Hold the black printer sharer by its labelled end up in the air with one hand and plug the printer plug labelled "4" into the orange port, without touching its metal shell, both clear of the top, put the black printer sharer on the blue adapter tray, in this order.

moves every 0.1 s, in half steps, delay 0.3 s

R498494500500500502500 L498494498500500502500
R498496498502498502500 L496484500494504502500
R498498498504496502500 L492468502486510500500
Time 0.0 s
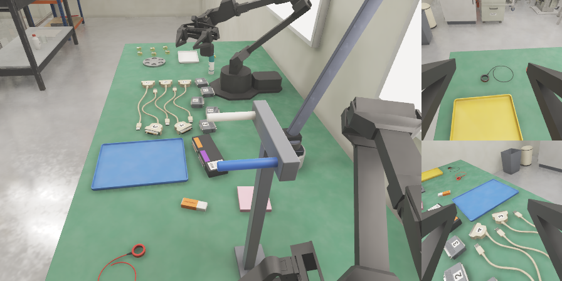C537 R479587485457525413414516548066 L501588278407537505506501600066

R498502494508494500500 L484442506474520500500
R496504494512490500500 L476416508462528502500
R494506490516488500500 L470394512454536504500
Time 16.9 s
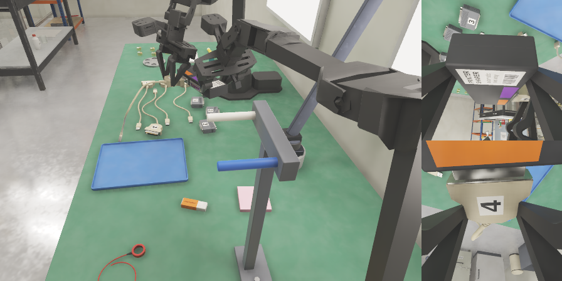C537 R472591425477596483549497413041 L500591414469583547415498447057

R532472504494522496500 L428446460
R536472496494498498500
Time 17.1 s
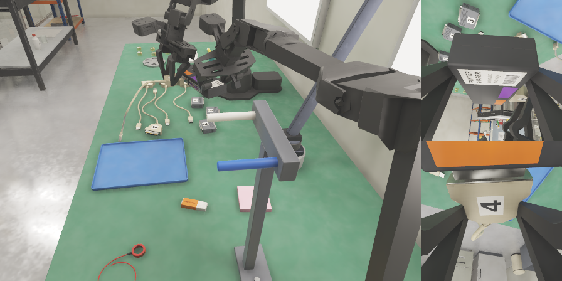C537 R472591426476596484548497412041 L500591414469583547415499447056

R538472490494478498500
R538470488492472498500
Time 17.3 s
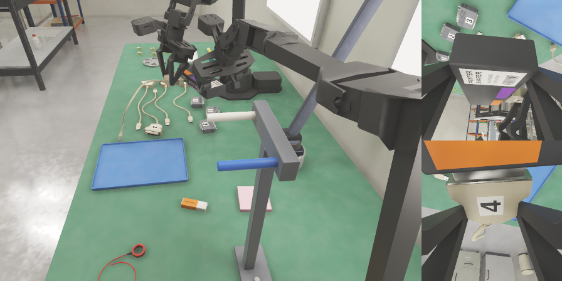C537 R471591428475596487537497407041 L499591413469583546417499444058

R536472490492482496500
R534472494492500496500
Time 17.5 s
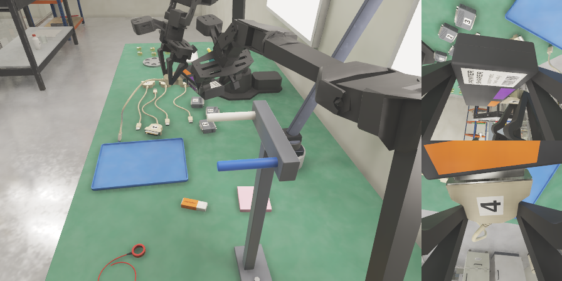C537 R471591428475596488536498407041 L498591413468583545417499444058

R530472496492516496500
R530472498492522496500
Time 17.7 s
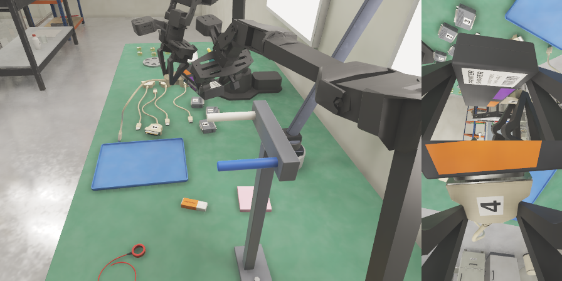C537 R472591428476596487541498409041 L498591413468583545418500443058

R530472494492510498500
R534472488492490498500
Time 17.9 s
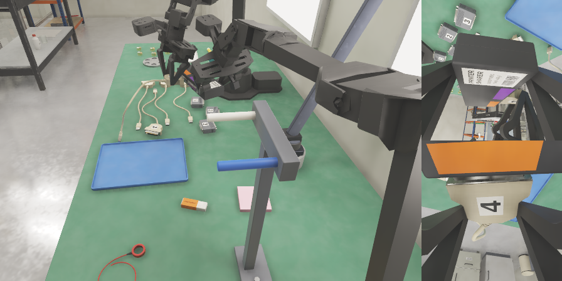C537 R472591427476596487543498410041 L498591413468583545418500443058

R536474484492476498500
R536474484492470498500
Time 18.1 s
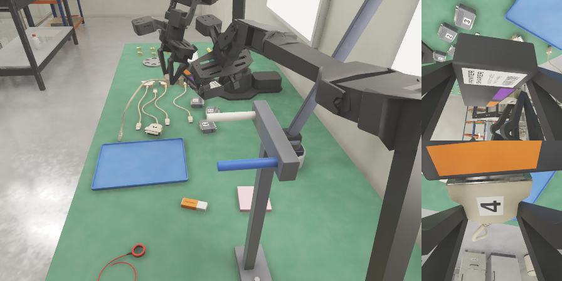C537 R471591428475596489535498406041 L498591413468583545418500443058

R534474488490482498500
R532474492490502496500
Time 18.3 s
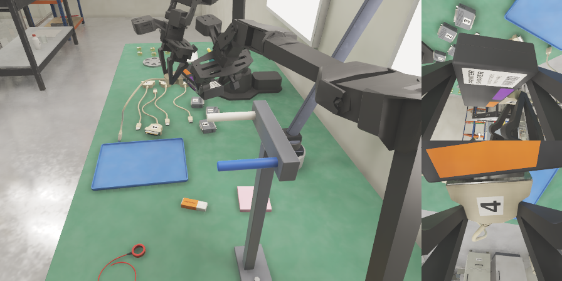C537 R471591428475596489536498407041 L498591413468583545418500443058

R530472496490516496500
R530472498490522496500
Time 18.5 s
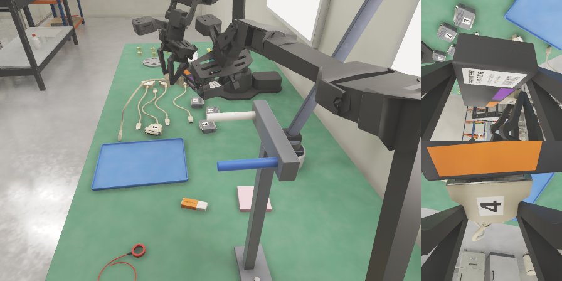C537 R472591428476596487542499409041 L498591413468583545418500443058

R530472494492510496500
R532472490492492498500
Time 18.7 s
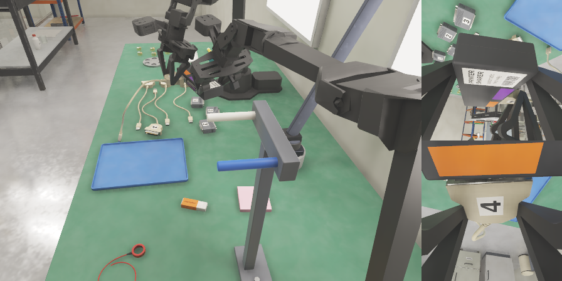C537 R472591427476596487542499409041 L498591412468583545418500443058

R534472486492480498500
R534472486492474498500
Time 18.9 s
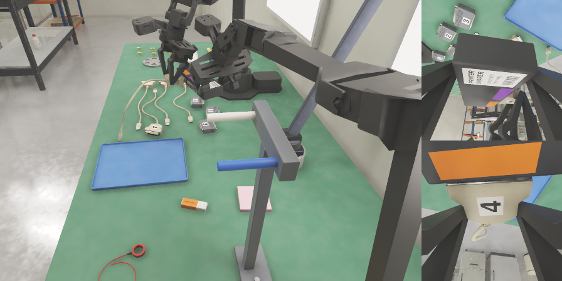C537 R471591428475596489536498407041 L498591412468583545418500443058

R532472488492484498500
R532472492490500498500
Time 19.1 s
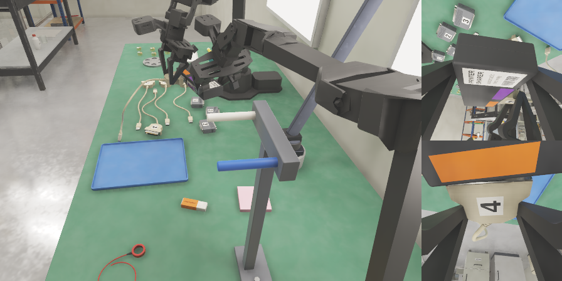C537 R471591428475596489535498406041 L498591412468583545418500443058

R530472492490508498500
R528474494490512498500
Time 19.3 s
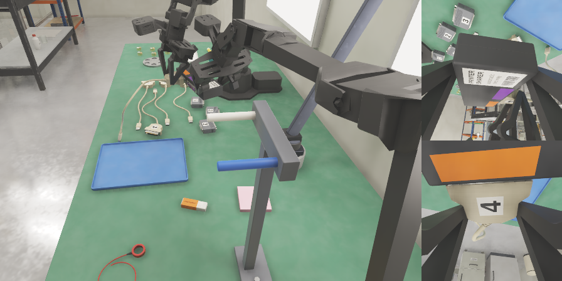C537 R472591428476596488541499409041 L498591412468583545418500442058

R530472492490506496500
R532474492492498496500
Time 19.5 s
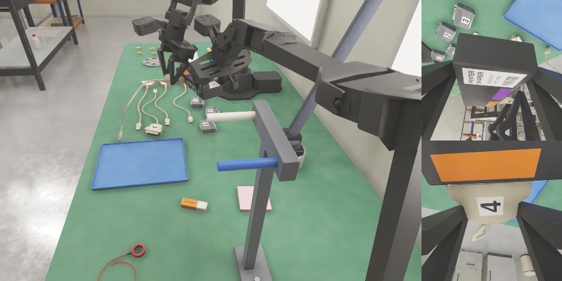C537 R472591428476596488541499409041 L498591412468583545418500442058

R532474490492492496500
R532474490492490496500
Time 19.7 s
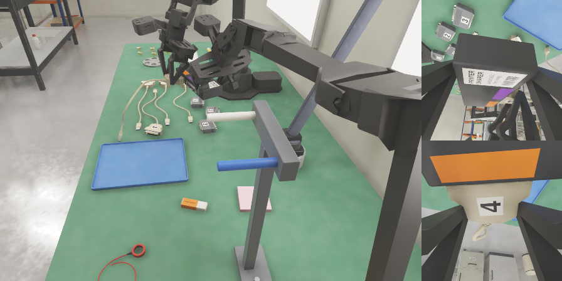C537 R472591428475596488539499408041 L497591412468583545418500442058

R532474490492492496500
R532474490492496496500
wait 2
R526474492492498498500 L456442474514486506500
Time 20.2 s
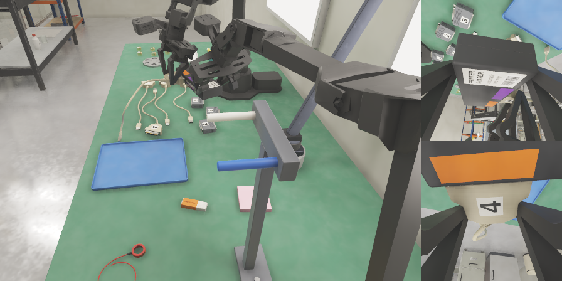C537 R472591428475596488539498408041 L497591412468583545418499442058

R518476490492498498509 L466440476514492506500
R508492482492492498500 L470450476516494506500
R496512468494486498500 L474466476516492506500
R484534448494478498500 L476490470516484508500
R476556432494472498500 L476510466516476508500
